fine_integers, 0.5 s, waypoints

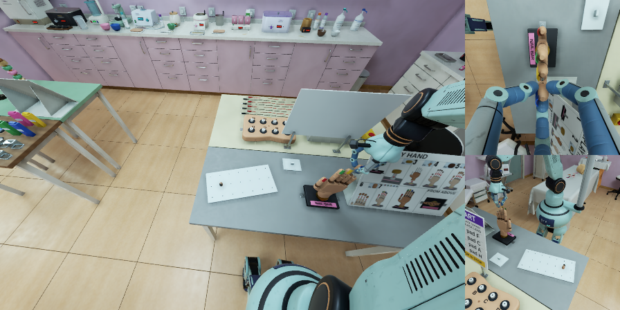R 375 -212 290, 0 0 -100, 85 -52 0, 13, tips 0 -15 146, 13 7 146, -12 7 146. Base. Camera 45 216 763, 59 5 -81, 9 -100 0
37538,-21175,29037,-27396,-15340,61,1251,0,-1486,14604,1288,679,14583,-1163,653,14613,0,0,0

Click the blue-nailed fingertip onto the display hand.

37637,-21171,27745,-27465,-15358,-165,0,0,-571,14190,183,-23,13900,-68,42,14013,-4,13,0
